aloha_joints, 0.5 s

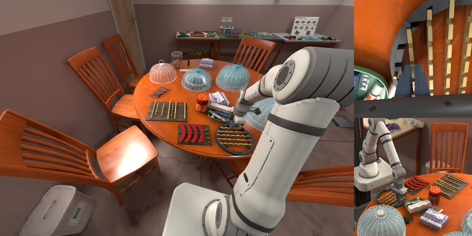R joints 4 23 113 0 44 74, 532 -33 25, -1 0 -100, -98 -21 1, 5. Torso joints 325. Camera 0 171 597, 66 18 -73, 26 -96 0
[0.070, 0.403, 1.972, 0.002, 0.776, 1.288, 0.04, 0.325]

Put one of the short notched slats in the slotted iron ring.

[0.071, 0.399, 1.979, 0.005, 0.765, 1.284, 0.18, 0.325]
